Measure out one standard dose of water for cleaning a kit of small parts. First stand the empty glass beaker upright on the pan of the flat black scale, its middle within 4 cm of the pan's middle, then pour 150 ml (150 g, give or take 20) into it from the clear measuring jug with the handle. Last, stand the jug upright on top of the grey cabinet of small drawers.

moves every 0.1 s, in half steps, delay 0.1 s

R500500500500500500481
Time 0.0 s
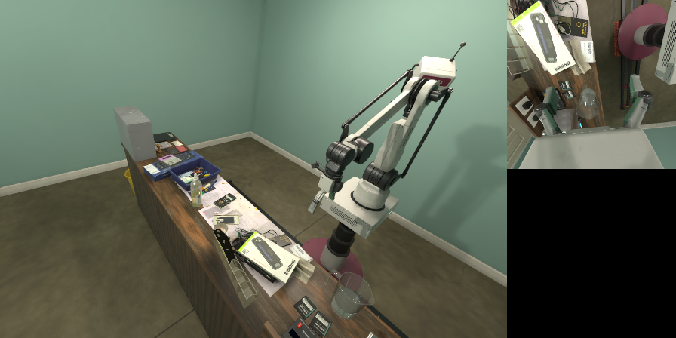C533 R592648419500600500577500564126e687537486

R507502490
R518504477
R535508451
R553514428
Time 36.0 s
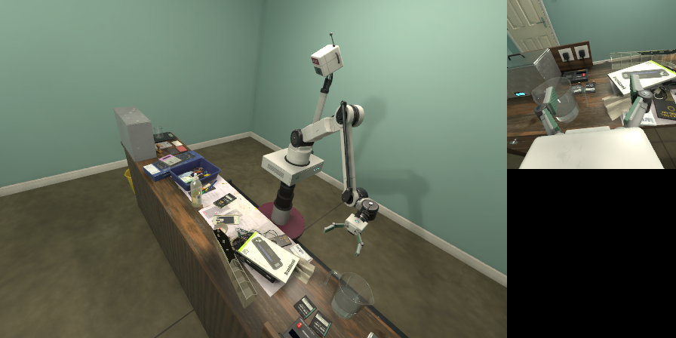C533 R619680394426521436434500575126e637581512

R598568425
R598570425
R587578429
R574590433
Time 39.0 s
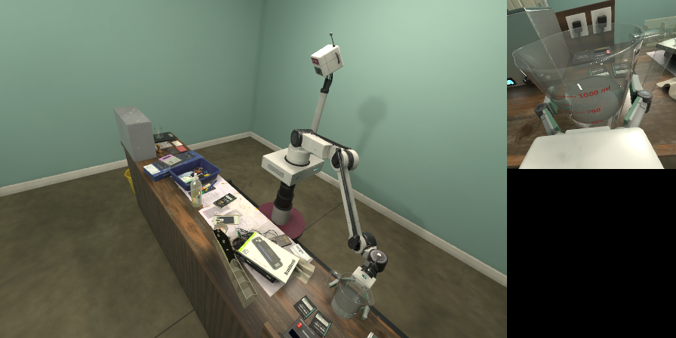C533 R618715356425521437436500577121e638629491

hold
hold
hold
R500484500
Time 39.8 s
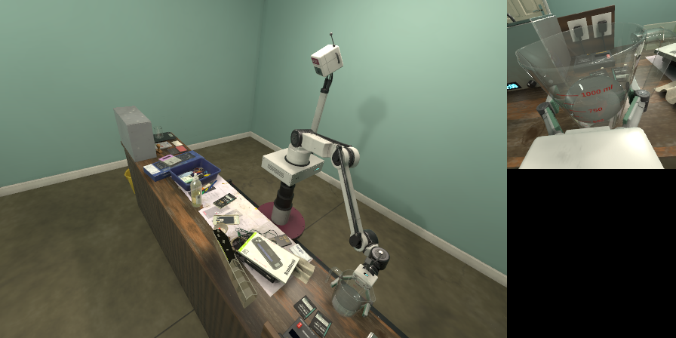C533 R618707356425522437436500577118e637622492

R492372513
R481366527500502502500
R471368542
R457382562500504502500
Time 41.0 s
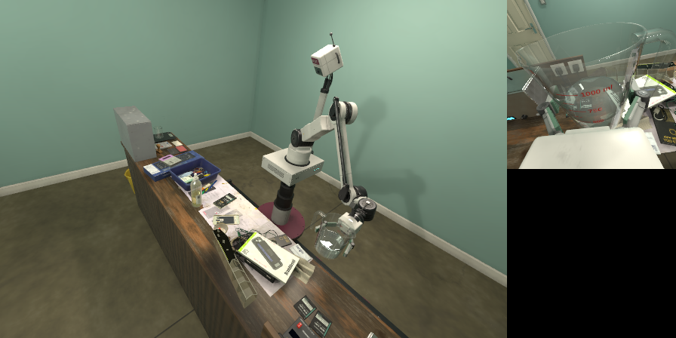C533 R595665390421521442441500581118e626575514

R422458617500510500500
R420458614500508500500
R420456614500508500500
R420456614500508500500
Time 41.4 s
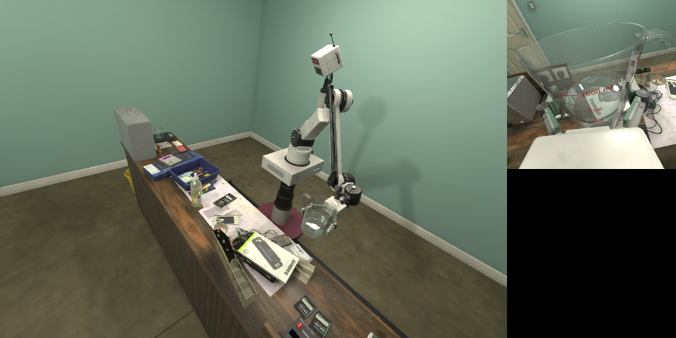C533 R582658408419521446445500583118e620563525

R422458617500508500500
R422458615500508502500
R424458615500508502500
R427460609500508502500
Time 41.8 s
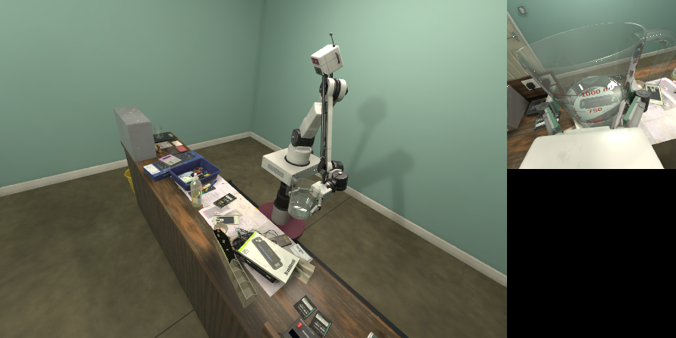C533 R569651427417521449448500585118e614553538

R435464599502508500500
R456474568
R478486537500504500500
R492494513
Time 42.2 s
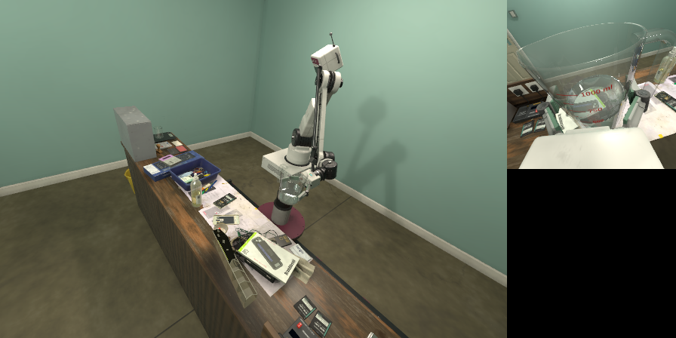C533 R559646441415521452451500587118e610546551

hold
hold
hold
B499500498
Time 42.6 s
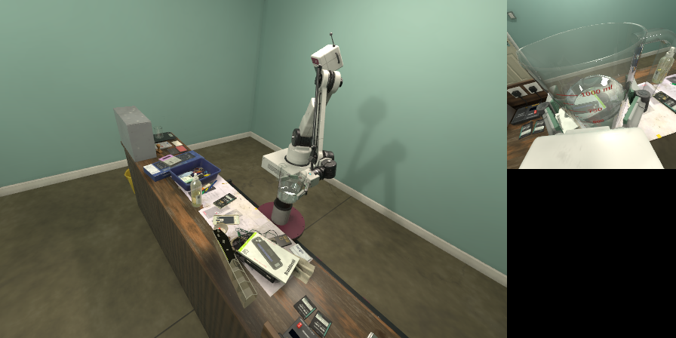C533 R559646442414521453452500587118e609546551

B497500493
B494500486
B491500478
B488500471
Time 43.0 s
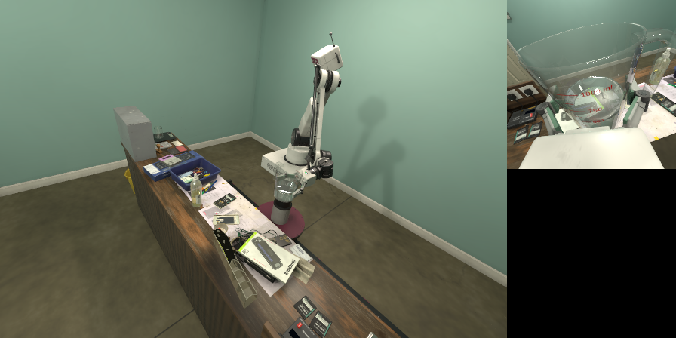C533 R553646445413521455454500589118e607546552

B484499463
B481498457
B478498451
B475497445
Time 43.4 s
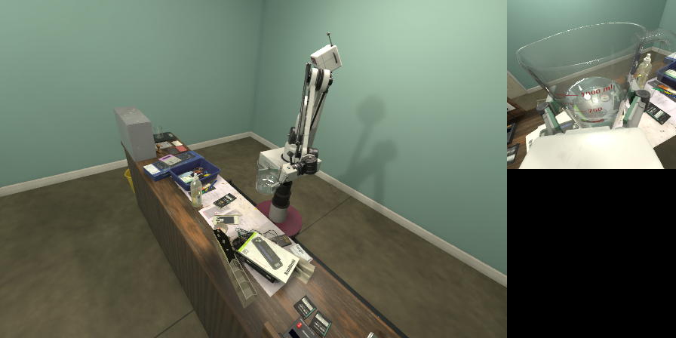C533 R526646460408521468467500594118e594546559

B472495439
B469493434
B467491430
B465489426
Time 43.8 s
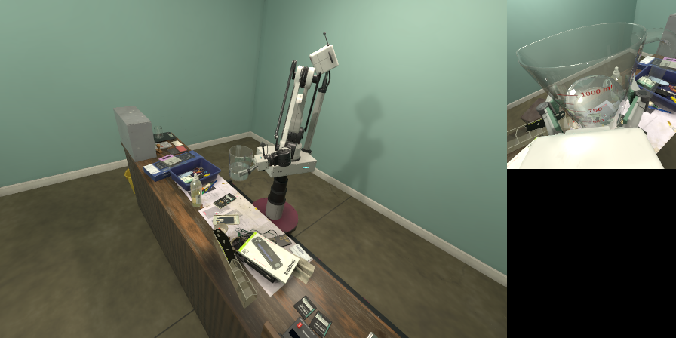C533 R494646483404521484483500599118e580546567

B464486423
B463482420
B463480419
B464478418
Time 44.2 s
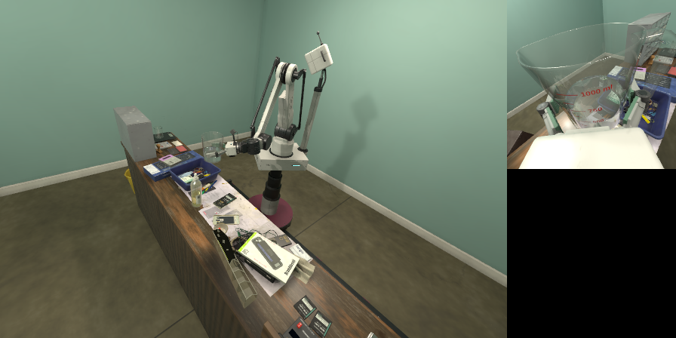C533 R448646528403521510510500599118e552546589

B465475417
B466473417
B469471418
B472470420
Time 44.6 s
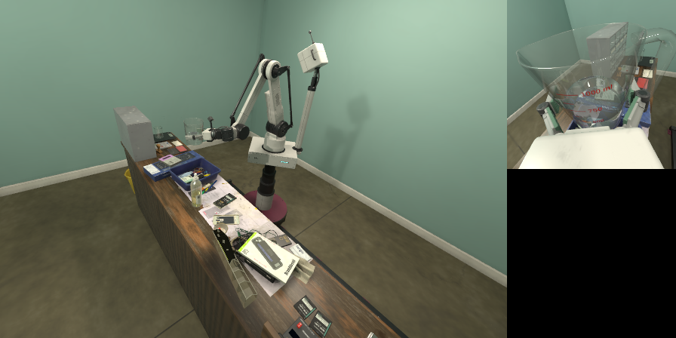C533 R413646579408521534535500594118e529546611

B475470423
B478471426
B481472429
B484472433
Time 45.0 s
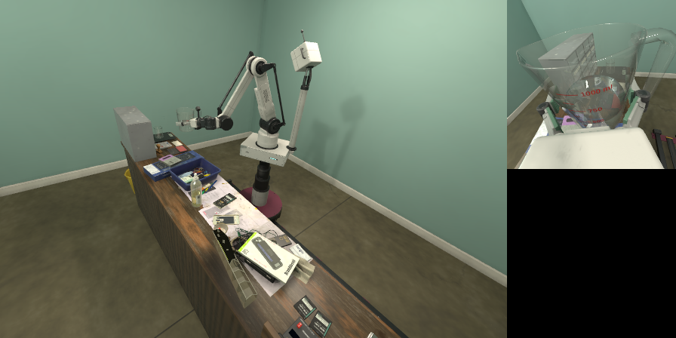C533 R391646627419521554555500583118e511546632

B487474438
B490476444
B492479450
B493482456
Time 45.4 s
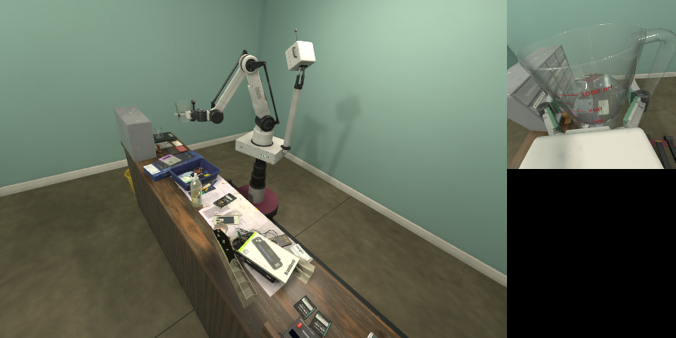C533 R380646665429521568569500572118e499546649

R503496499 B495485462
B497488469
B498491477
B499494484
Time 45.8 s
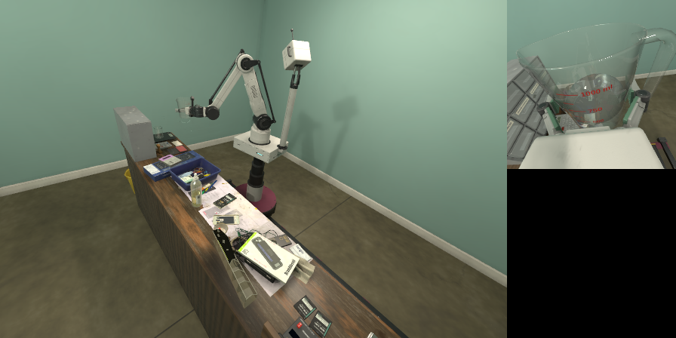C533 R376646686436521574576500565118e494546658

B499497492
hold
hold
hold
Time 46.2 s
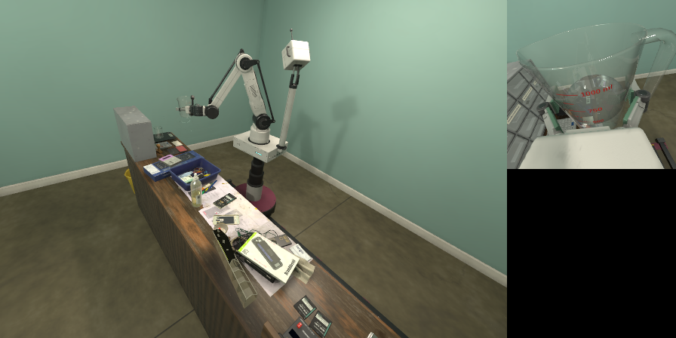C533 R376646688437521575577500564118e493546660

hold
hold
hold
R492506510501500498500
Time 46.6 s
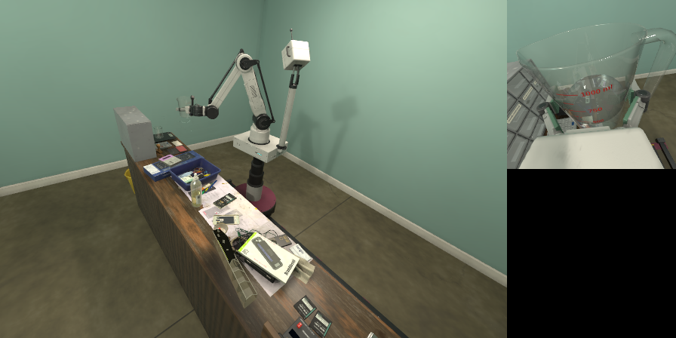C533 R376646688437521575577500564118e493546659

R482516521
R465532536504500495500
R454544549505500493500
R442554564507500492500
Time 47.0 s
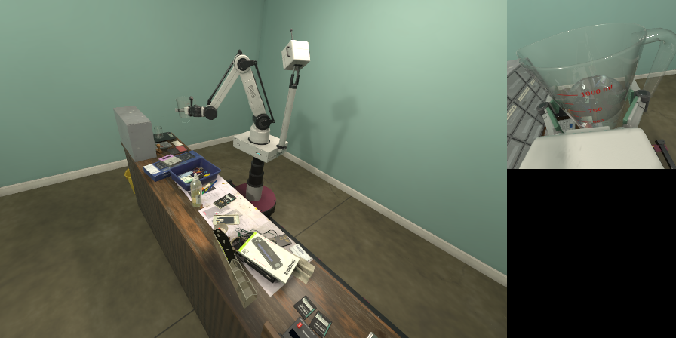C533 R373649692438521575577498564118e490547660

R434562574505500491500
R430568581508500490500
R427572582508500490500
R425572581508500490500
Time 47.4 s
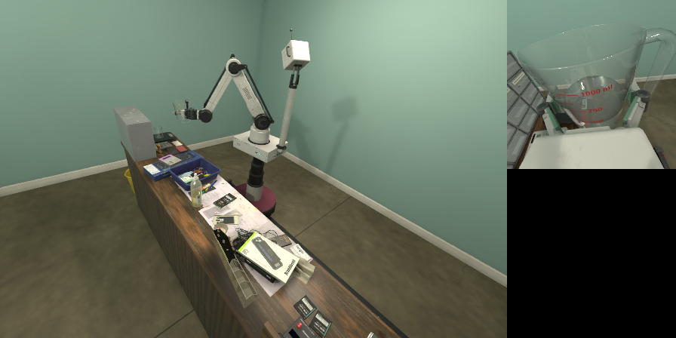C533 R360661706439520576576491564118e472557664

R424574583507500488500
R424572583507500488500
R424574583507500488500
R426574579509500486500
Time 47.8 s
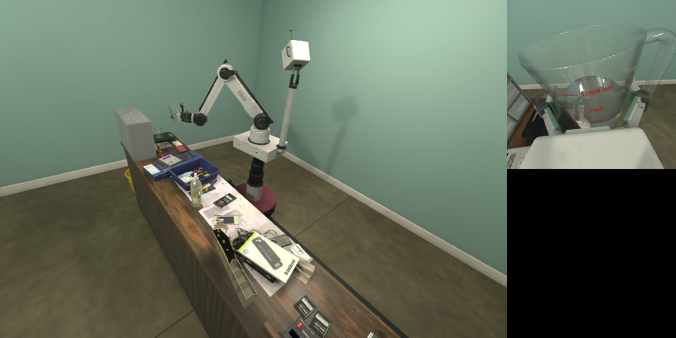C533 R349672718440520577576484563118e461566669

R427576571513500483500
R438570552517500477500
R451562529520500473500
R467550509523500472500
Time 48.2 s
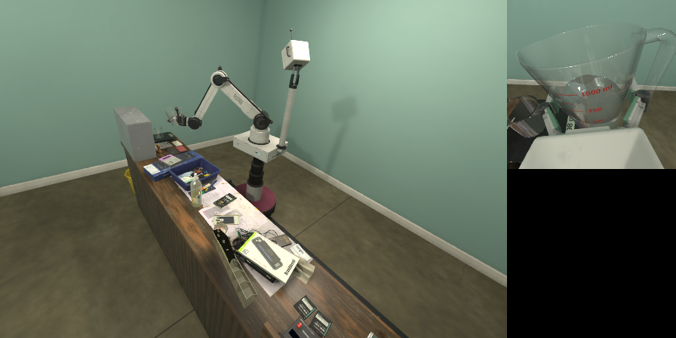C533 R337686729443520579573469561118e447582675

R478540496522500474500
R486530493518500479500
R490522492513500481500
R495512496509500488500
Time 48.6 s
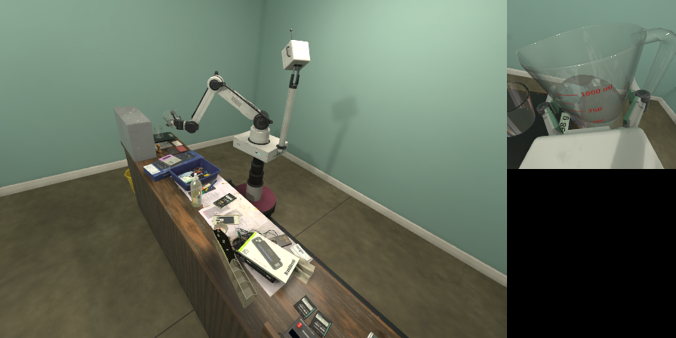C533 R334691728445518581569455557118e443588674

R497504497
R499500497
hold
hold
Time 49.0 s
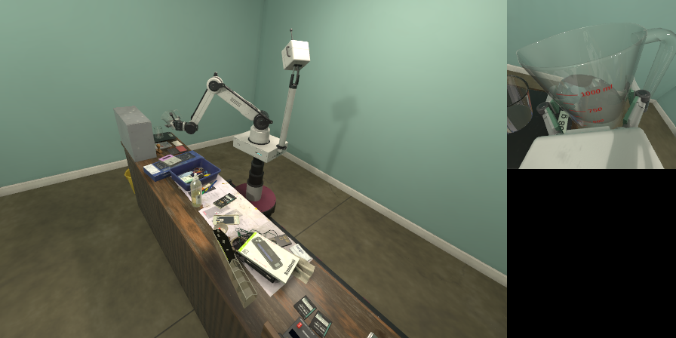C533 R333692728446518582567450555118e441590674

hold
R499502497504500495500
R499506497508500490500
R496510494513500483500
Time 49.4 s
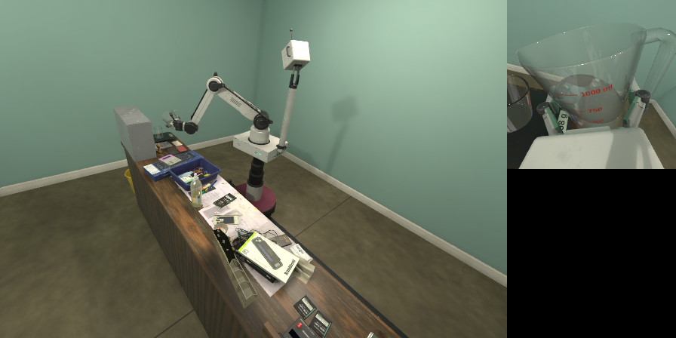C533 R333693728446518582566448555118e441591674

R496512494516500480500
R495514492518500479500
R493516491519500477500
R493512491519500477500
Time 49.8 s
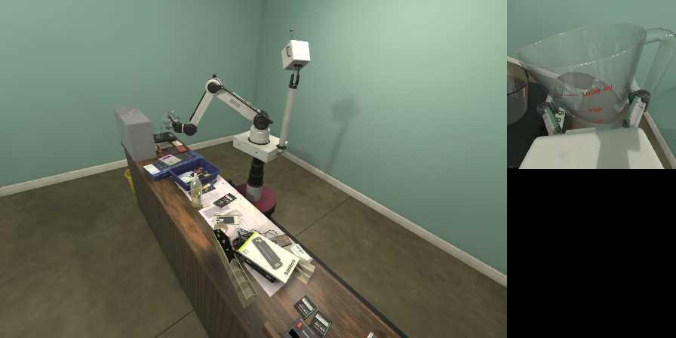C533 R332695727448516584559436549118e439595672

R493508491519500477500
R496500494519500477500
R498492495517500478500
R499486497513500481500
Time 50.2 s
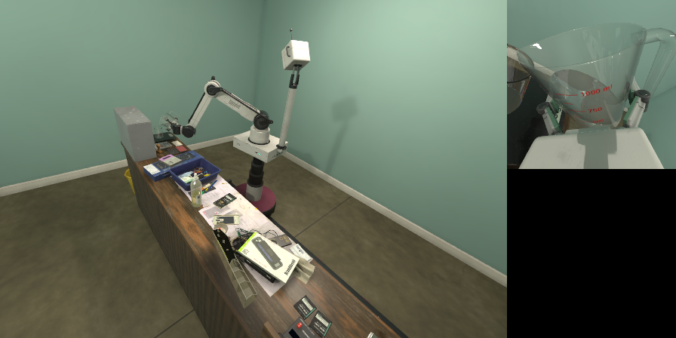C533 R331696725450513585550424541118e437597671

R501484498511500487500
R500484500510500491500
R500486500507500492500
R500490500505500493500
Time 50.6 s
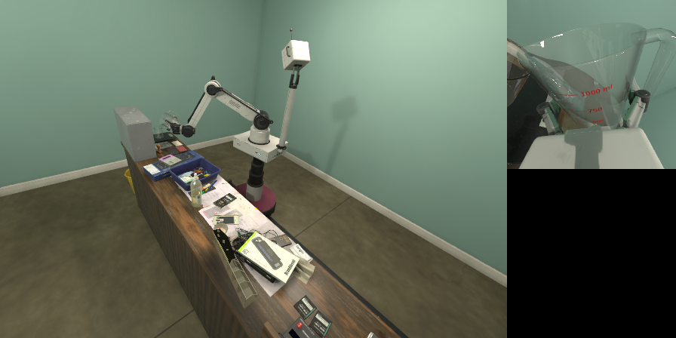C533 R331694725451512586545419537118e438597671

R501492498504500495500
R501494498503500497500
R500494500503500497500
R500494500
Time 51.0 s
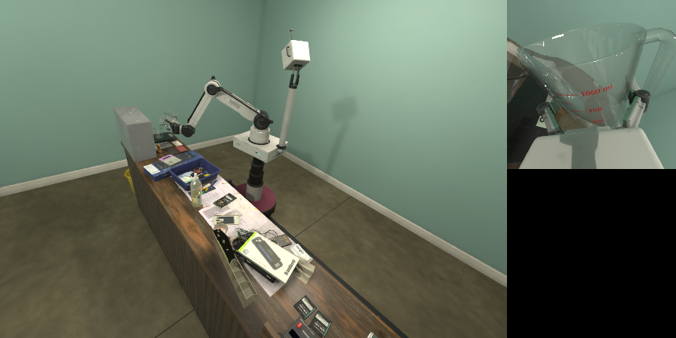C533 R331693725451511586543417535118e438596671

hold
R500494500501500498500
R500496500501500496500
R500496500
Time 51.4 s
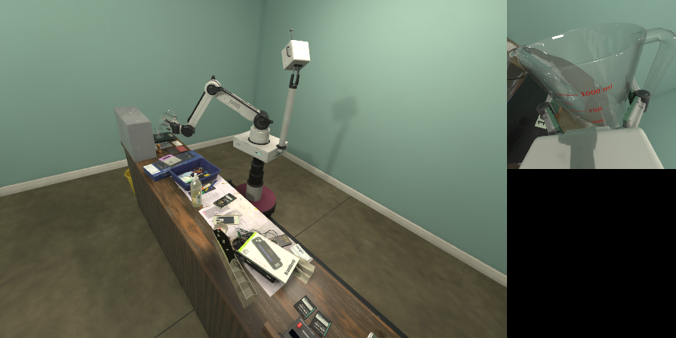C533 R331693725451511587542416534118e438596671

R501496498503500497500
R501494498
hold
R500496500501500498500
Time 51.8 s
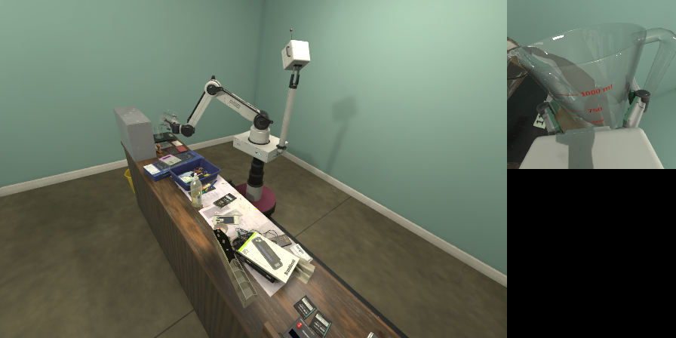C533 R331692725451511587541415533118e438596670

R500496500501500498500
R500496500
R500494500503500499500
hold
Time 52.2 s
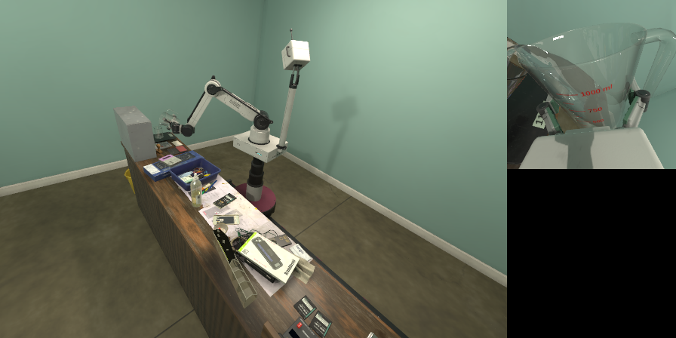C533 R331692725451511587540414533118e438596670

hold
R500498500501500498500
hold
hold
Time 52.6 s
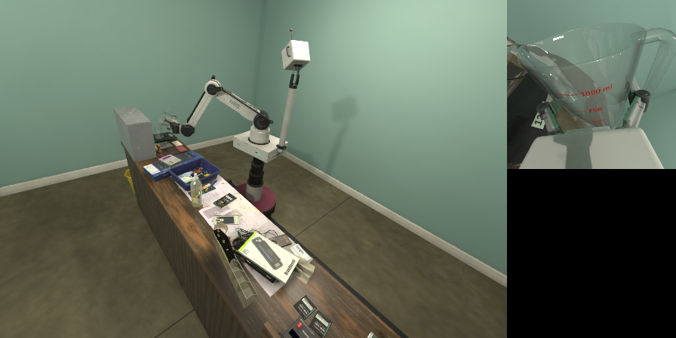C533 R331692725451510587539414532118e438596670

hold
R501498498
hold
R501496498
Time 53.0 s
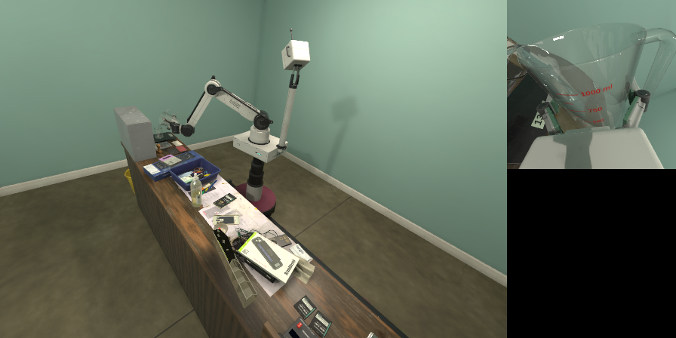C533 R331692725451510587539414532118e438596670

R501496498501500498500
R501494498
R500494500503500497500
hold
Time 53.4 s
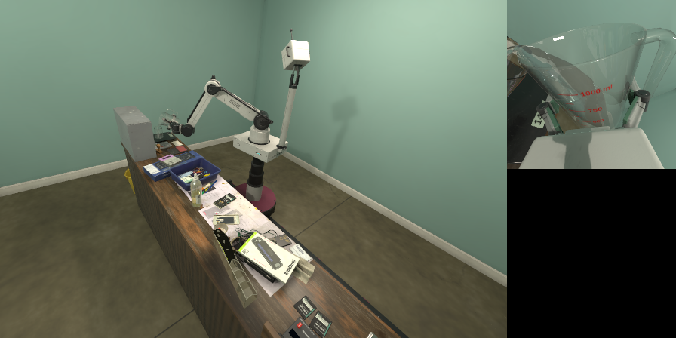C533 R331691725452511587538413532118e438596670

R500496500
R500496500503500499500
hold
R501496498501500496500
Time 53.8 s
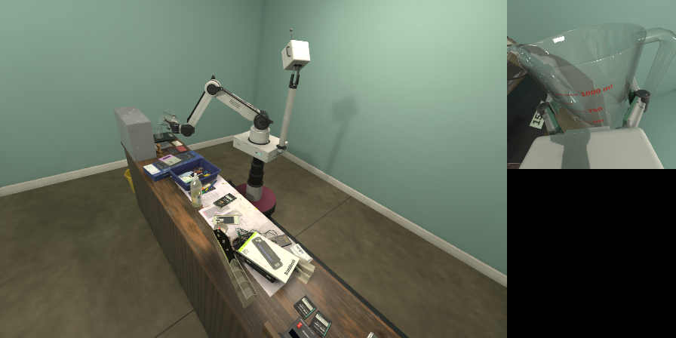C533 R331691725452510587538413531118e438596670

R501494498
R501494498501500496500
hold
R500496500503500499500
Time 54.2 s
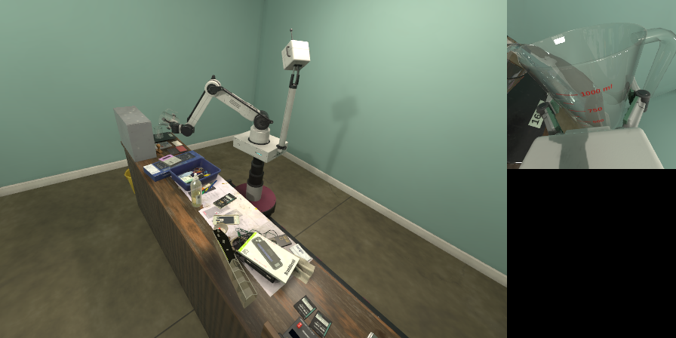C533 R331691725452510587536412530118e438595670

R500496500503500499500
R500494500
R500496500501500498500
R500496500501500498500
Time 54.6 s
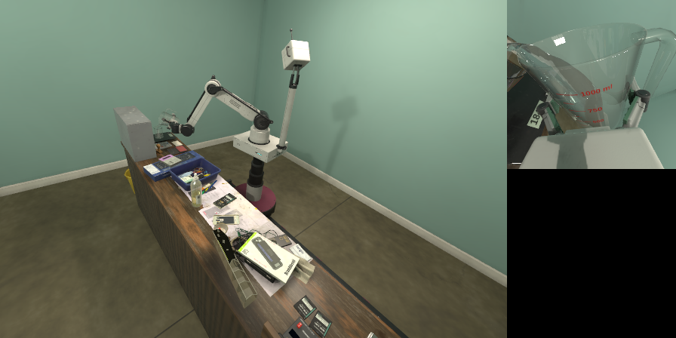C533 R331690725452509587535411529118e438595670

hold
hold
hold
hold
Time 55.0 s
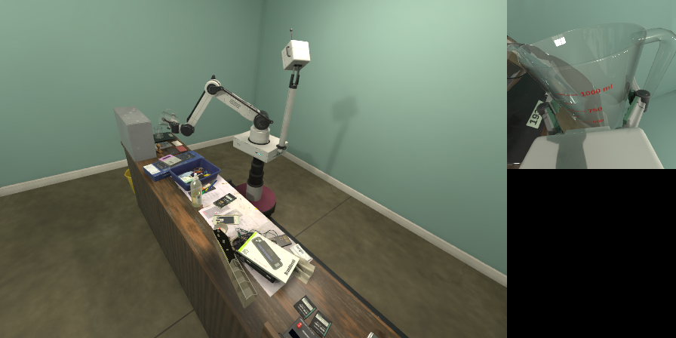C533 R331690725452509587535411529118e438595670

hold
hold
hold
hold
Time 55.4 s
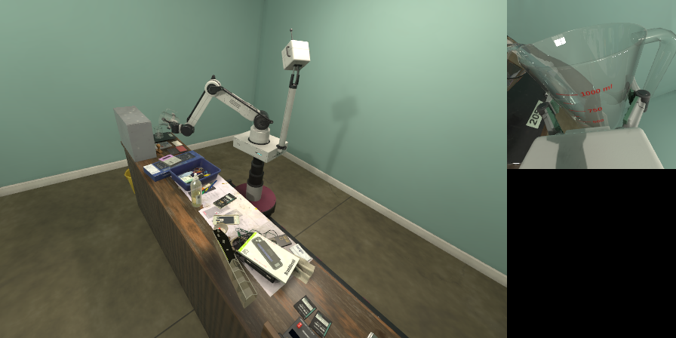C533 R331690725452509587535411529118e438595670

hold
hold
hold
hold
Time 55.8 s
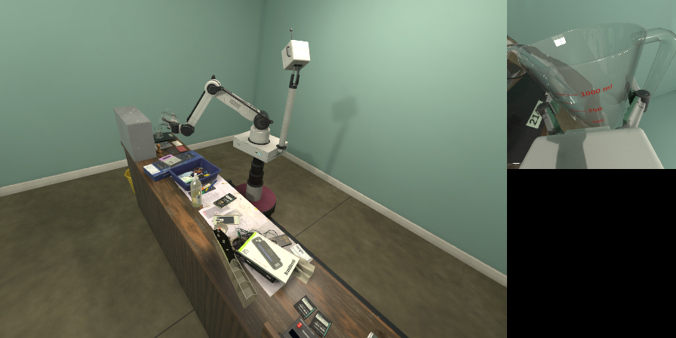C533 R331690725452509587535411529118e438595670

hold
hold
hold
hold
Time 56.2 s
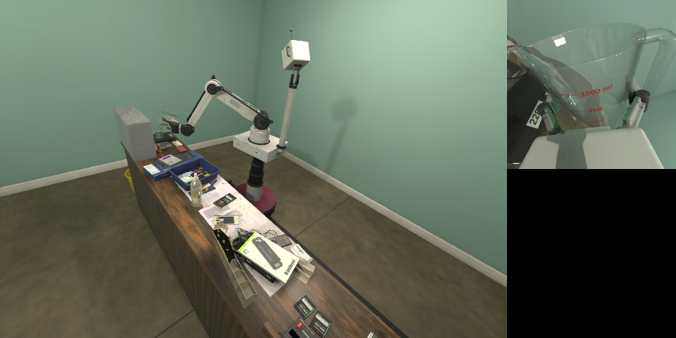C533 R331690725452509587535411529118e438595670

hold
hold
hold
hold
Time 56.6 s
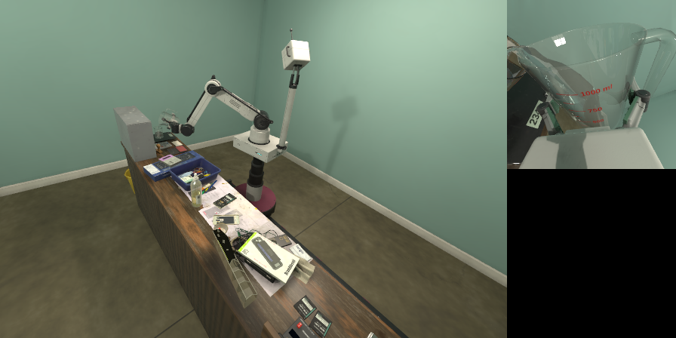C533 R331690725452509587535411529118e438595670

hold
hold
hold
hold
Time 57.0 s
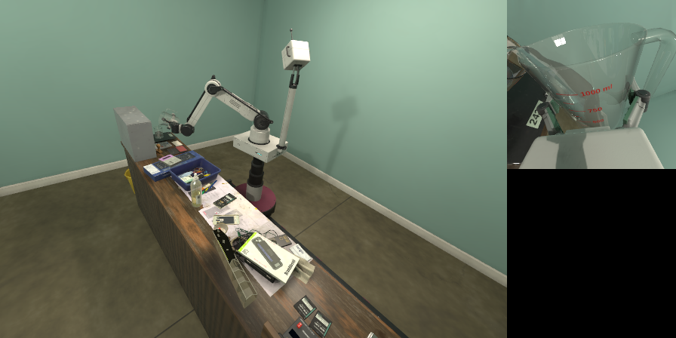C533 R331690725452509587535411529118e438595670

R500506500495500507500
R502516501489500513500
R502526501483500522500
R502532501478500526500
